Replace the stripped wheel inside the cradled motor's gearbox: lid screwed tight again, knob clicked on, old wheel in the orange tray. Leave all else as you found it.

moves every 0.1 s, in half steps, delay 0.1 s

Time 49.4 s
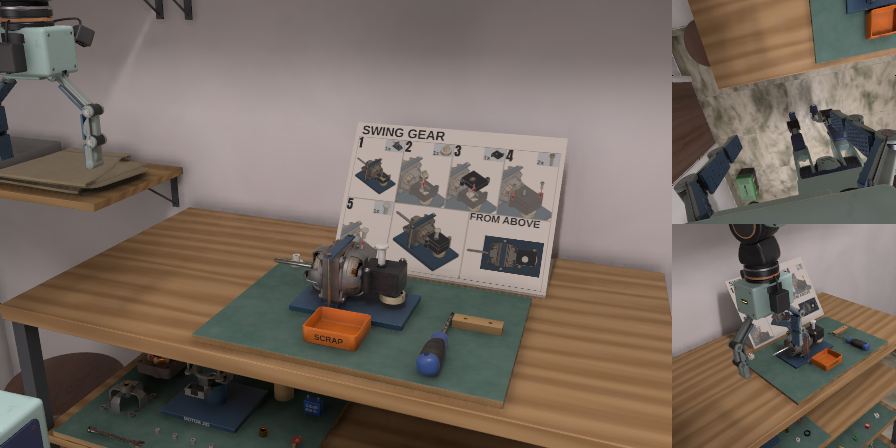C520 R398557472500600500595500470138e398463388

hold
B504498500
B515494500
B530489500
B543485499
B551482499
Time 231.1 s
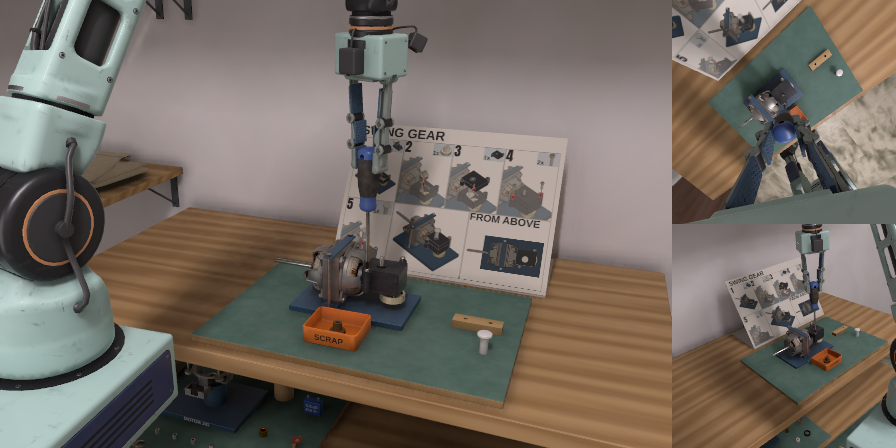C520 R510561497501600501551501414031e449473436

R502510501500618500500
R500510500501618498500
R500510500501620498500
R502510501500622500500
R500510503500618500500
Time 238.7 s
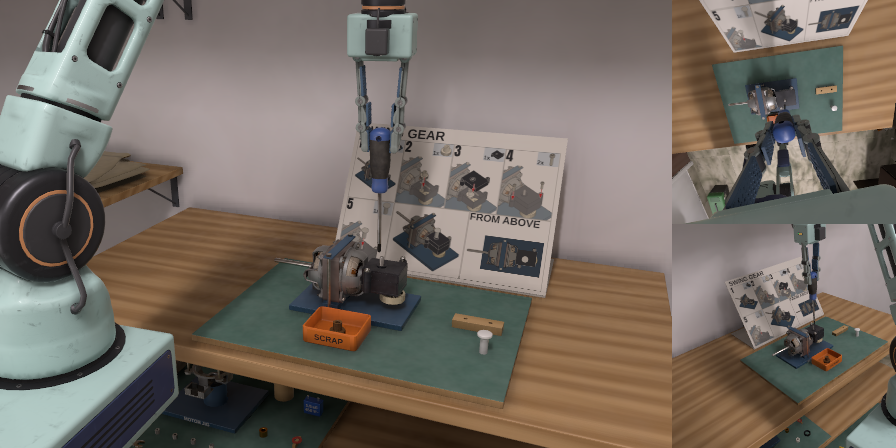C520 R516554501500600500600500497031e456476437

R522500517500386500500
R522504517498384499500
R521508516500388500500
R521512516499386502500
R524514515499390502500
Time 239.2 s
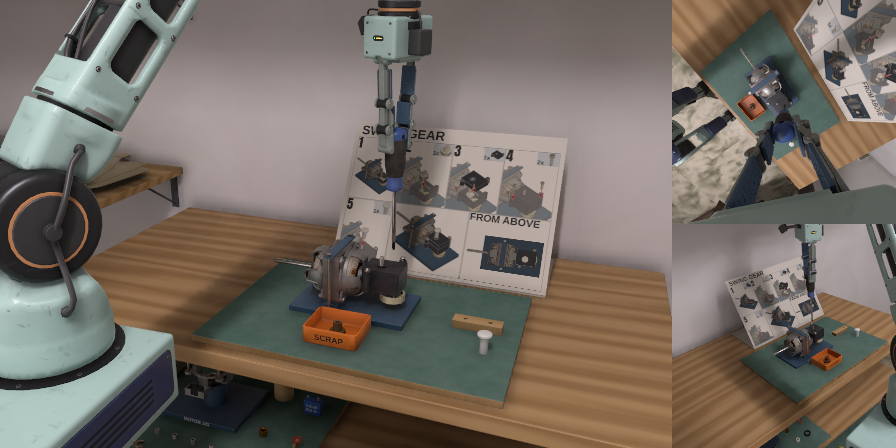C520 R522555505500600499550501587031e465482440

R519512514499408502500
R515508510499428502500
R506504505500460500500
hold
hold
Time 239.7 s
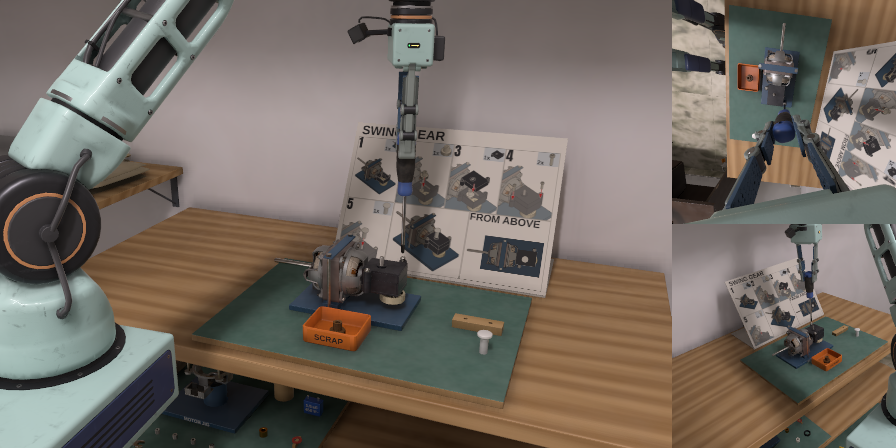C520 R525557508499600498498502600031e470487441

hold
R501504498
R501508498
R501516498
R501520498
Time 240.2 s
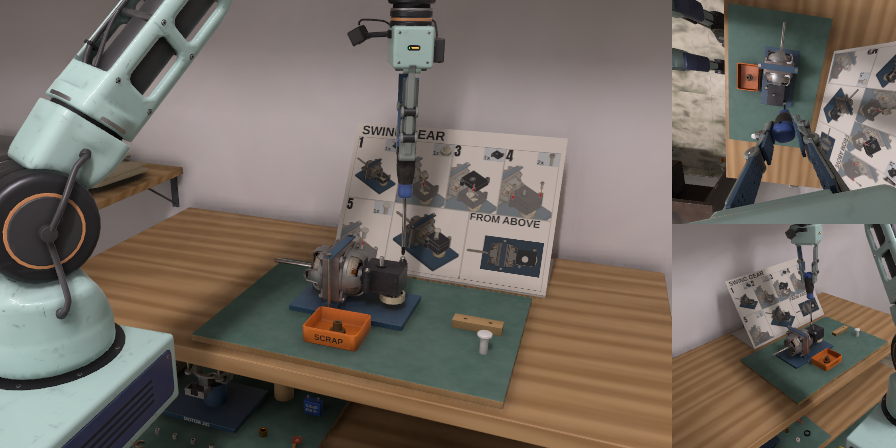C520 R526559508499600498499502600031e470487441

R500514500
hold
R500510500499500502500
hold
hold
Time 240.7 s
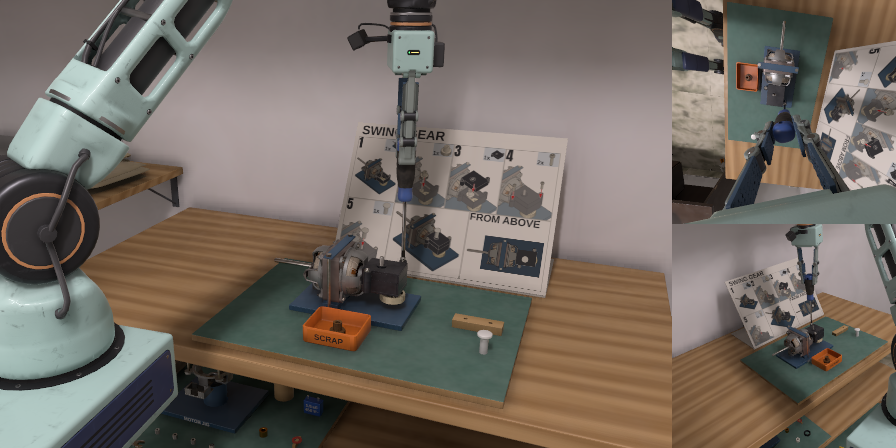C520 R526560507499600499499501600031e470487441

R502510501500548500500
R502508501500596500500
R500508503500616500500
R500508503500618500500
R500508503500618500500
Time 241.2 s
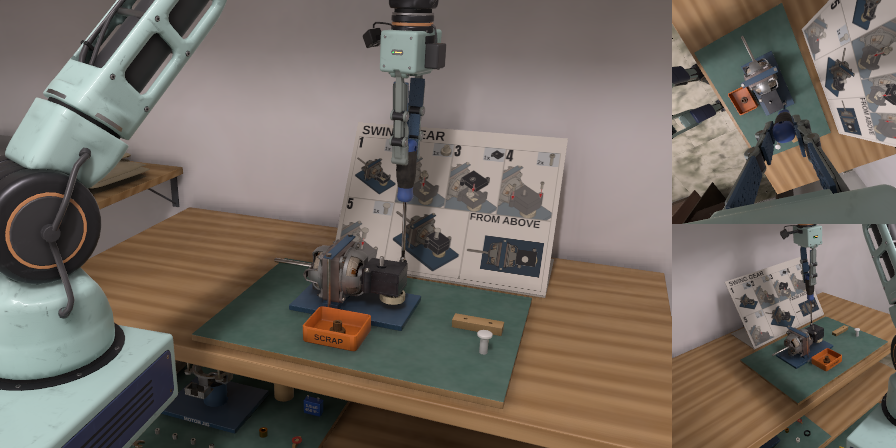C520 R526560508499600500570501572031e468486443

R502508501500618500500
R502508501500618500500
R502508501501618498500
R500508500501618498500
R502508501501620498500
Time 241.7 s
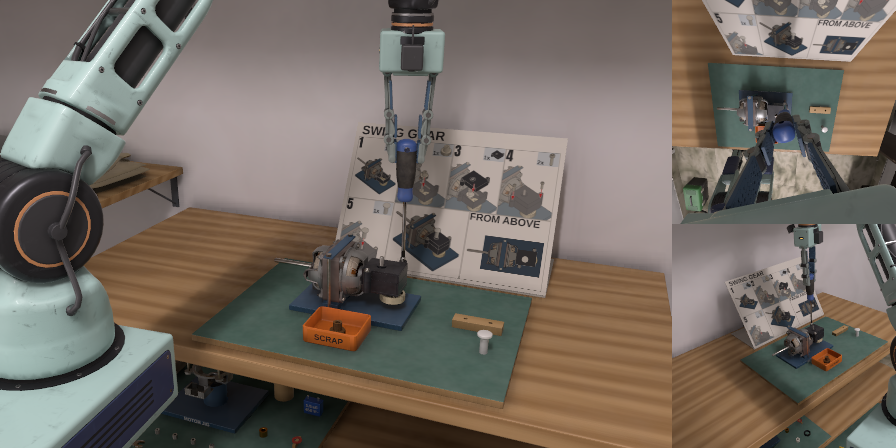C520 R526560507500600501596500472031e463485445

R502508501500620500500
R502508501500618500500
R500506500501616498500
R500506500501620498500
R502506501500618500500
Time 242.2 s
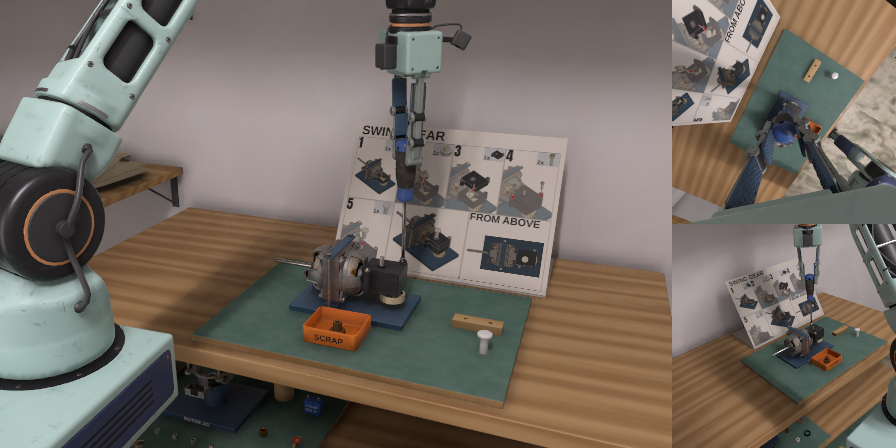C520 R526560507502600501519501402031e459485449

R502506501500620500500
R500506500500616497500
R500506500500616497500
R500506500501618498500
R500506500501618498500
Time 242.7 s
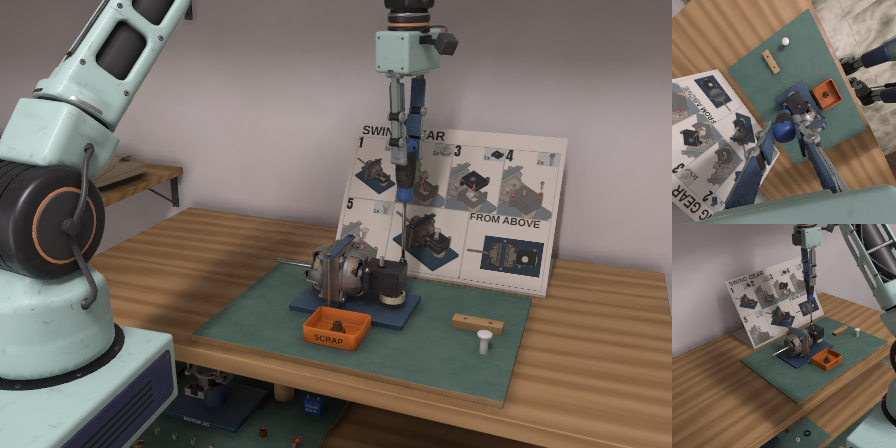C520 R526560507501600499421501439031e456487454

R499506502500616497500
R500504503498610499500
R502504501498570499500
hold
hold
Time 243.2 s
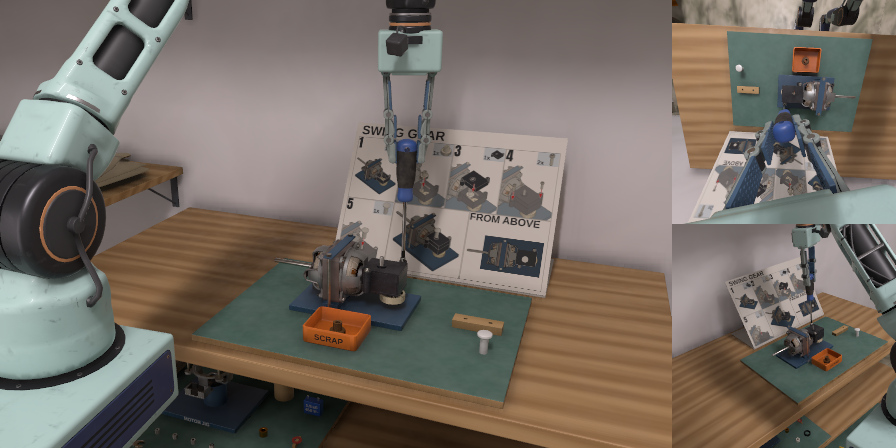C520 R526560507501600498400501508031e454489458

R500504500
hold
R500494500
R500486500500494500500
R501482498500452500500
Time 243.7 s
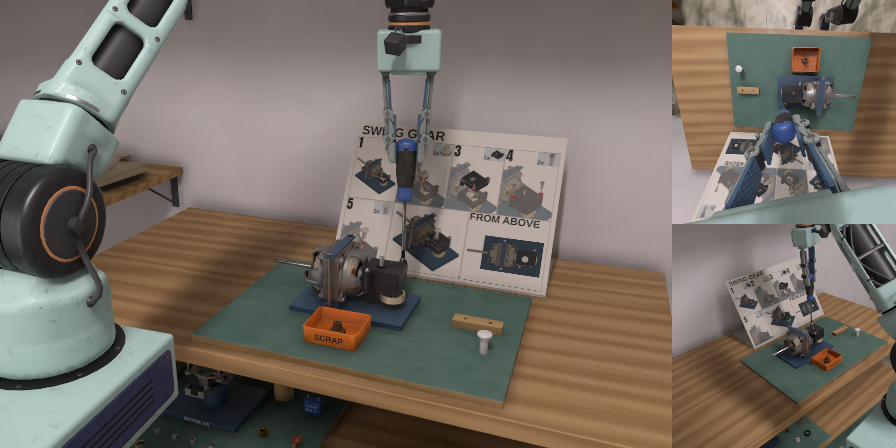C520 R526559507501600498400501506031e454489457

R500486500500408500500
R502488501500388500500
R503490500499386502500
R502492501499384502500
R500498500500384500500
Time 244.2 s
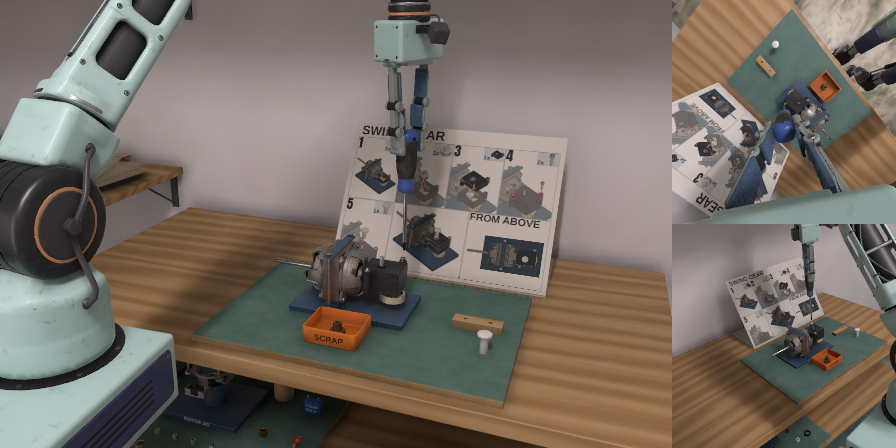C520 R526556507502600499440500420031e457486453

R500500500500384500500
R500500500499384502500
R500500500499386502500
R499500502499384502500
R499500502499384502500
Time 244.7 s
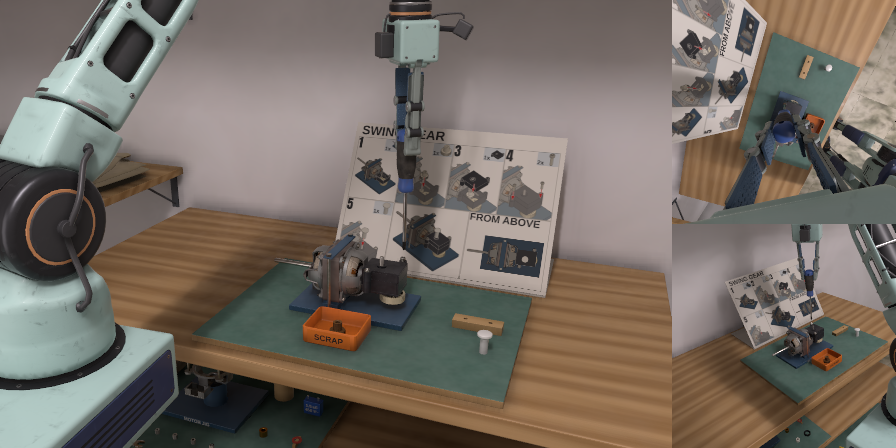C520 R526556507501600501542500409031e460485448

R499500502499382502500
R500500500500384500500
R500500500502382501500
R500500500499382502500
R500500500499384502500
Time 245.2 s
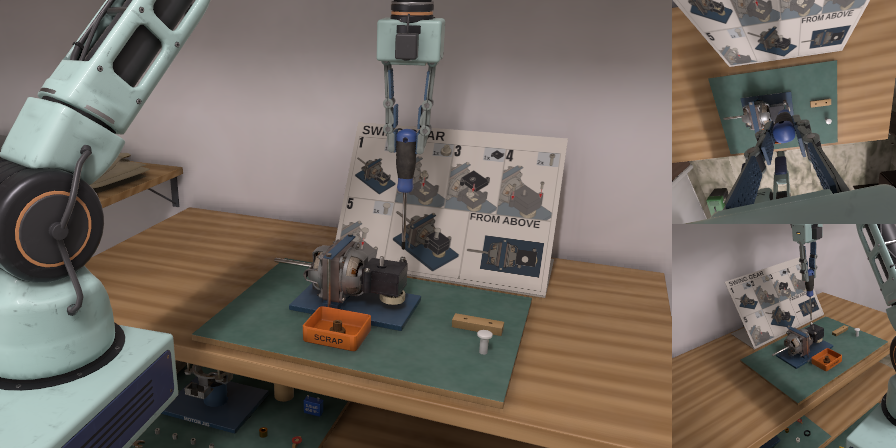C520 R526556508499600501600501498031e465485445

R497504500500386500500
R497506500500384500500
R498506499500384500500
R500508500499384502500e511506496
R500506500499384502500e510506498
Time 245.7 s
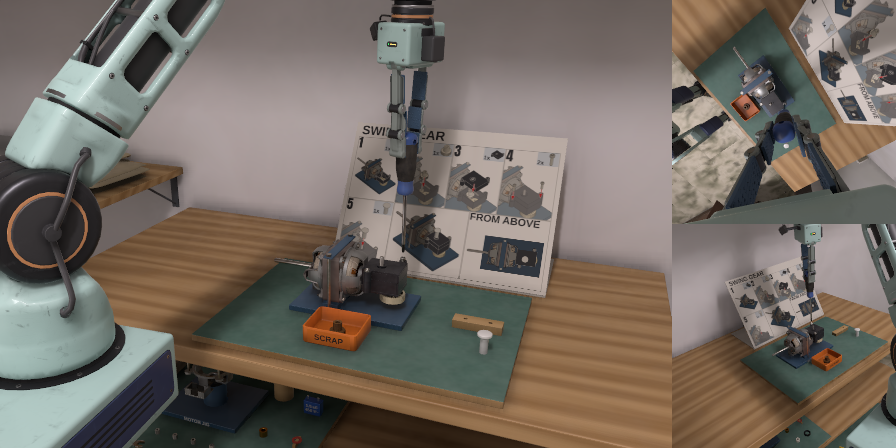C520 R526557508499600499549501587031e469486442

R500508500500392500500
R498514499500432500500
R498518499500476500500
R500512500
R500508500
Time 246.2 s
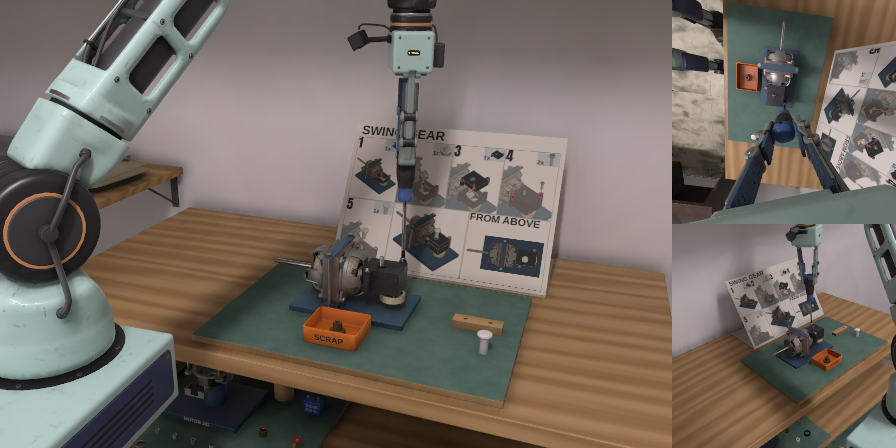C520 R525560507500600499498501600031e470486441

hold
hold
R502508501500550500500
R502506501502598501500
R502506501500618500500
R500506503500620500500
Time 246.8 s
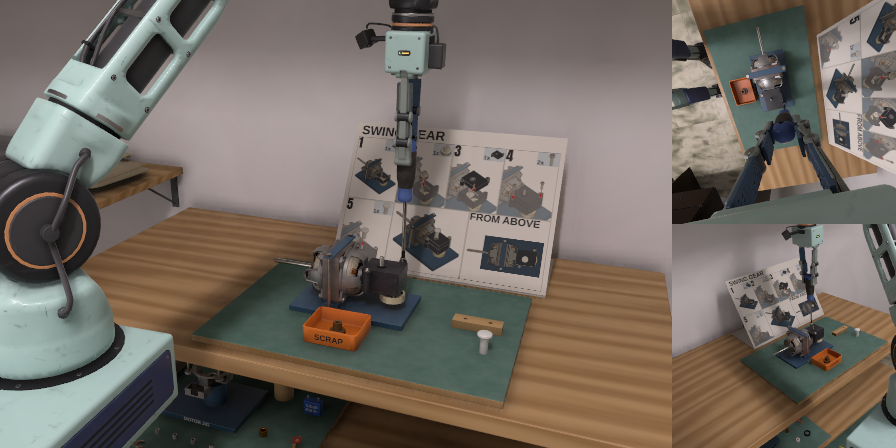C520 R526560507499600500552501586031e468486443

R500506503500620500500
R502506501500618500500
R502506501500620500500
R500506500501620498500
R499506502501620498500
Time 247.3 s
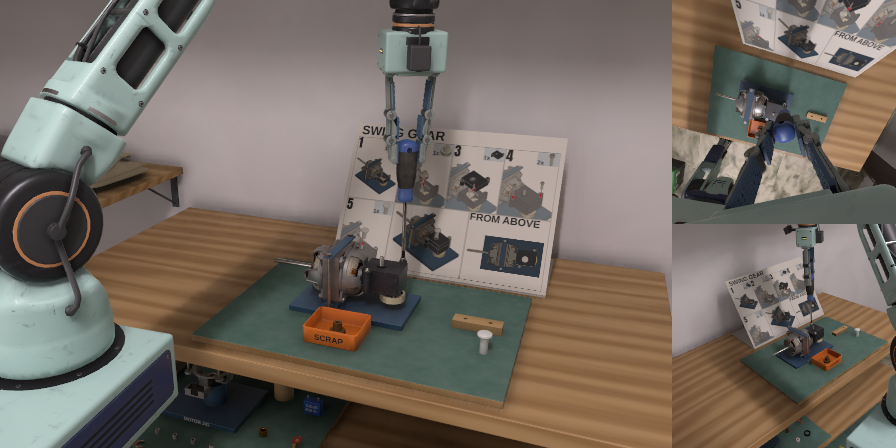C520 R526560507499600501600501494031e464485445

R502506501500620500500
R502506501500620500500
R502506501500618500500
R500506500501620498500
R500506500501618498500
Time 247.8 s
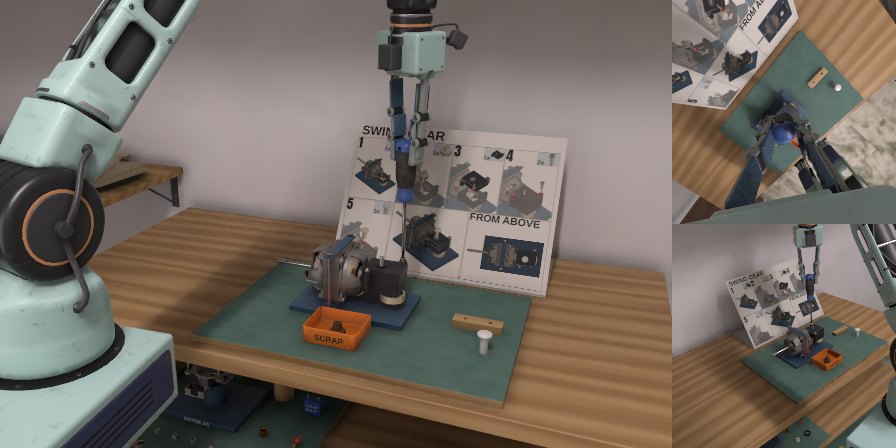C520 R526560507501600501539501408031e460485449

R500506500501618498500
R502506501500618500500
R502506501500618500500
R499506502500620497500
R499504502500622497500
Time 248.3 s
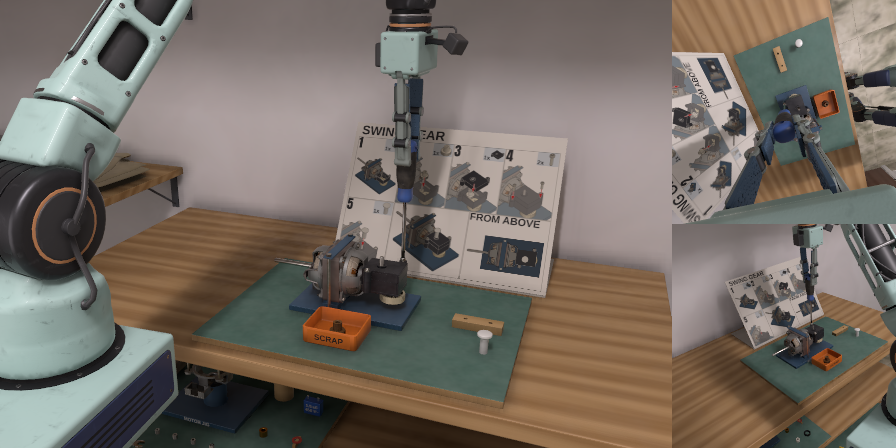C520 R526560507502600499436501423031e456487453

R500504500501618498500
R500504500501618498500
R499504502500612497500
R500494503498570499500
R502486501498518499500
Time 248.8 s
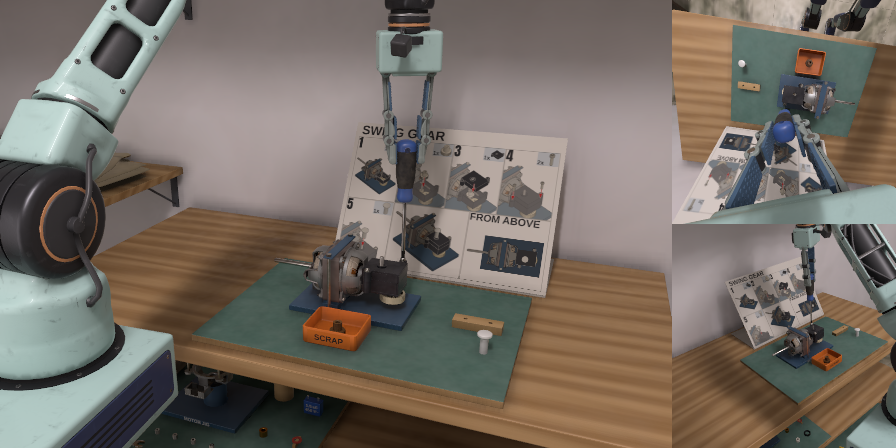C520 R526560507501600498400501506031e453489458

R501482498500458500500
R500486500500408500500
R502488501500388500500
R500490500499386502500
R500494500499384502500
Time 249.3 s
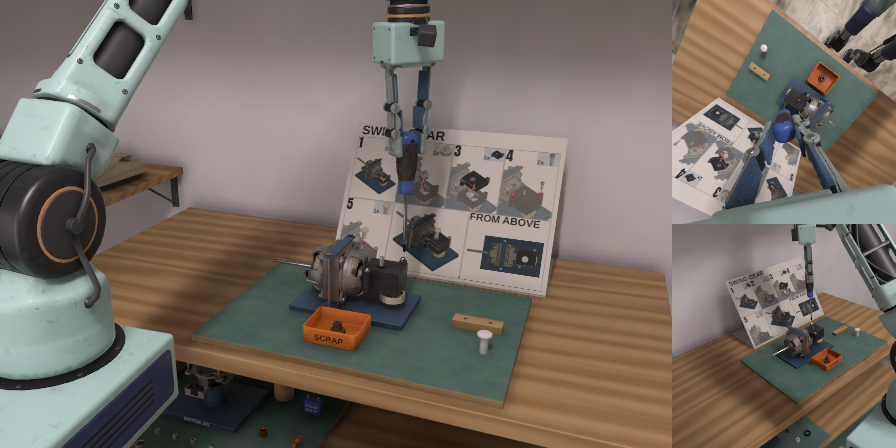C520 R526557507502600499423501436031e455487454

R502498501499382502500
R500500503499384502500
R499500502500384503500
R500498500502382501500
R500500500500384500500e509496489
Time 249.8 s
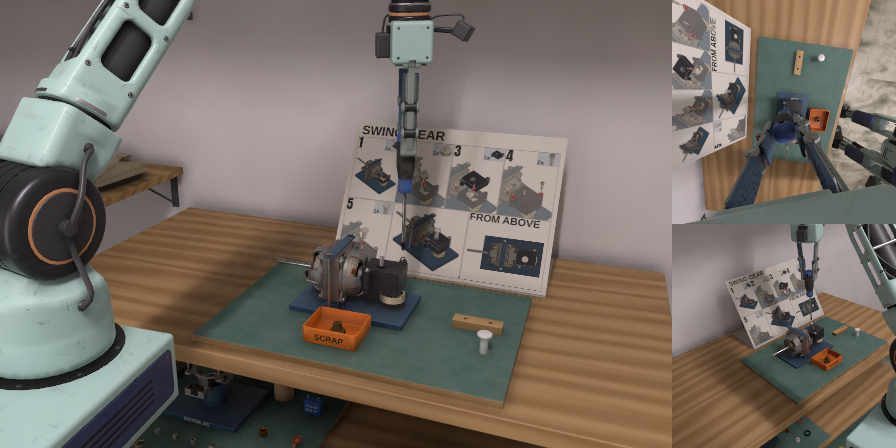C520 R526556508502600501523501403031e459485449

R500500500499386502500
R499502502499384502500
R500500500500384500500
R499498502500384500500
R497500500500384500500
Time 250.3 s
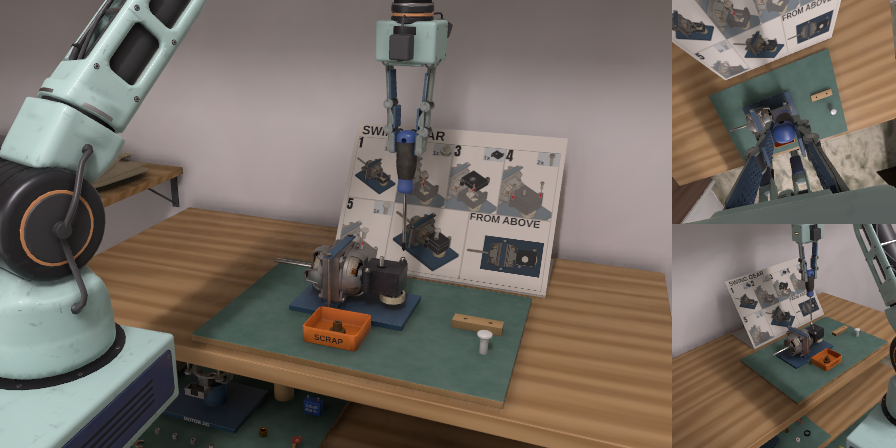C520 R526556508500600501597500476031e463485446

R500502500499386502500
R500502500499384502500
R500506500500384500500
R498506499500384500500
R498506499500386500500
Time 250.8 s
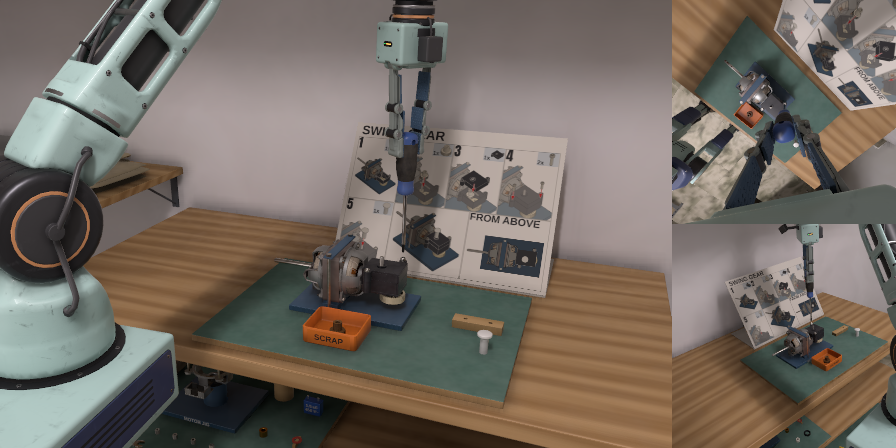C520 R526557508499600500566501575031e467486443

R498506499500384500500
R498508499499390502500
R500512500499430502500
R500518500
R500514500
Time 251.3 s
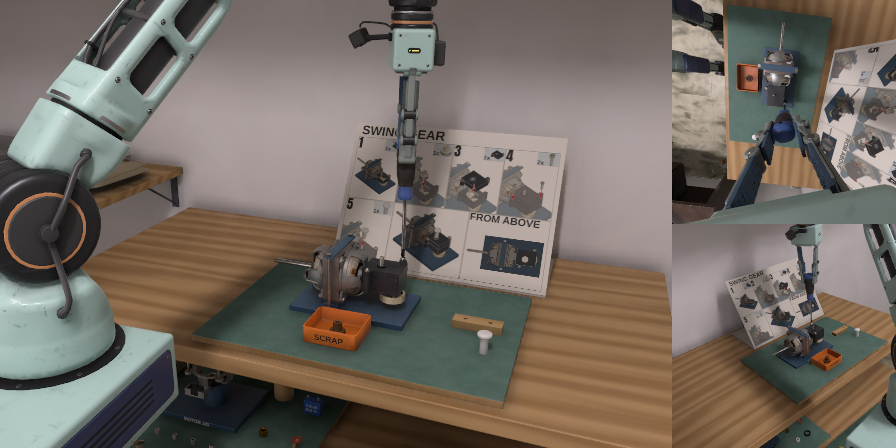C520 R526560508499600498498502600031e470487442

hold
R500508500500500500500
hold
hold
R502508501500550500500
